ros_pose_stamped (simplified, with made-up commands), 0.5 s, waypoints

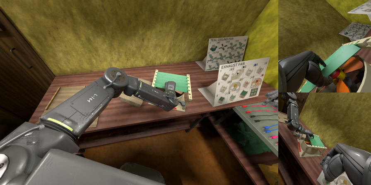R 479 -431 1082, 11 28 -95, 71 65 27, 0, tips 18 37 68, 15 40 104, 5 36 63, -8 34 56, -18 32 50. L 634 -79 936, 65 -2 -76, -76 1 -65, 20, tips 12 -16 104, 13 -61 105, 6 -36 59, -8 -34 51, -18 -34 47. Base. Head 14 49. Camera 130 16 1416, 64 16 -75, 24 -97 0
right_pose: {position: {x: 0.4791, y: -0.4309, z: 1.0824}, orientation: {x: -0.390, y: -0.908, z: -0.152, w: 0.006}}
right_gripper: {position: 0.0000}
right_thumb: {thumb_x: 0.0181, thumb_y: 0.0367, thumb_z: 0.0675}
right_index: {index_x: 0.0145, index_y: 0.0397, index_z: 0.1042}
right_middle: {middle_x: 0.0047, middle_y: 0.0365, middle_z: 0.0628}
right_ring: {ring_x: -0.0084, ring_y: 0.0336, ring_z: 0.0557}
right_little: {little_x: -0.0184, little_y: 0.0324, little_z: 0.0501}
left_pose: {position: {x: 0.6339, y: -0.0787, z: 0.9360}, orientation: {x: -0.657, y: 0.669, z: -0.250, w: 0.242}}
left_gripper: {position: 0.0204}
left_thumb: {thumb_x: 0.0122, thumb_y: -0.0160, thumb_z: 0.1045}
left_index: {index_x: 0.0128, index_y: -0.0615, index_z: 0.1053}
left_middle: {middle_x: 0.0056, middle_y: -0.0364, middle_z: 0.0588}
left_ring: {ring_x: -0.0080, ring_y: -0.0343, ring_z: 0.0509}
left_little: {little_x: -0.0183, little_y: -0.0339, little_z: 0.0466}
base: {forward: 0.0000, left: 0.0000, turn_left: 0.000}
head: {pan: 0.247, tilt: 0.850}

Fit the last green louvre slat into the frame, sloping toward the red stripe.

right_pose: {position: {x: 0.4792, y: -0.4309, z: 1.0824}, orientation: {x: -0.390, y: -0.908, z: -0.152, w: 0.006}}
right_thumb: {thumb_x: 0.0183, thumb_y: 0.0369, thumb_z: 0.0684}
right_index: {index_x: 0.0150, index_y: 0.0394, index_z: 0.1048}
right_middle: {middle_x: 0.0047, middle_y: 0.0365, middle_z: 0.0627}
right_ring: {ring_x: -0.0084, ring_y: 0.0336, ring_z: 0.0559}
right_little: {little_x: -0.0183, little_y: 0.0324, little_z: 0.0501}
left_pose: {position: {x: 0.6205, y: -0.0754, z: 0.9577}, orientation: {x: -0.660, y: 0.677, z: -0.236, w: 0.225}}
left_gripper: {position: 0.0198}
left_thumb: {thumb_x: 0.0132, thumb_y: -0.0166, thumb_z: 0.1045}
left_index: {index_x: 0.0128, index_y: -0.0617, index_z: 0.1053}
left_middle: {middle_x: 0.0056, middle_y: -0.0363, middle_z: 0.0617}
left_ring: {ring_x: -0.0080, ring_y: -0.0329, ring_z: 0.0540}
left_little: {little_x: -0.0173, little_y: -0.0326, little_z: 0.0490}
base: {forward: -0.0001, left: 0.0000, turn_left: 0.000}
